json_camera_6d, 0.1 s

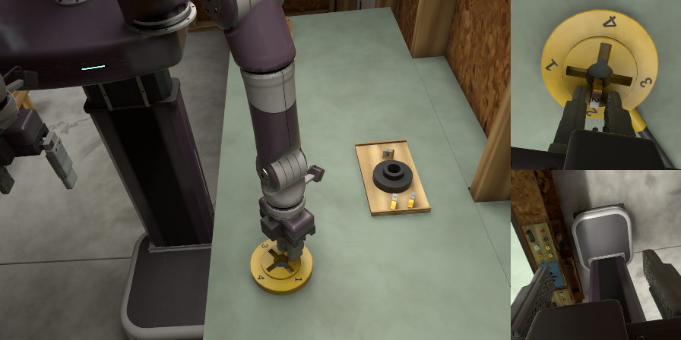R -343 16 700, 11 69 72, -99 8 7, 94. L 65 148 844, 11 69 71, -61 -52 60, 22. Base. Camera 757, -11 -69 -71
{"right": {"position": [-0.343, 0.016, 0.700], "rotation": [0.009, 0.720, -0.694, -0.994, 0.080, 0.069], "gripper": 0.094}, "left": {"position": [0.065, 0.148, 0.844], "rotation": [-0.783, 0.503, -0.367, -0.612, -0.516, 0.599], "gripper": 0.022}, "base": [0.000, 0.000, 0.000]}

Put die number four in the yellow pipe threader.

{"right": {"position": [-0.343, 0.016, 0.700], "rotation": [0.009, 0.719, -0.695, -0.994, 0.081, 0.070], "gripper": 0.094}, "left": {"position": [0.073, 0.131, 0.833], "rotation": [-0.766, 0.516, -0.382, -0.633, -0.504, 0.588], "gripper": 0.022}, "base": [0.000, 0.000, 0.000]}
